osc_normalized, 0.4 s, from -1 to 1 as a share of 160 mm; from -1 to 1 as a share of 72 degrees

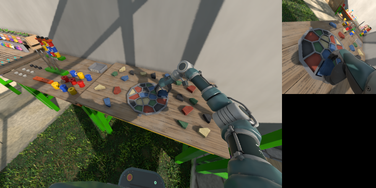R 620 -77 48, 3 -4 -100, -11 99 -4, 58, tips 16 11 124, 23 85 125, 6 84 125, -11 43 56, -22 42 51. Base. Camera 132 9 551, 66 10 -74, 15 -99 0

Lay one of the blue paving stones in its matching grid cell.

[-0.003, -0.008, -0.084, -0.007, -0.003, 0.007, 0.10, -0.002, -0.015, 0.003, 0.001, 0.009, 0.003, 0.000, 0.010, 0.001, 0.000, 0.000, 0.000, 0.000, 0.000, 0.000, 0.000, 0.000, 0.000]
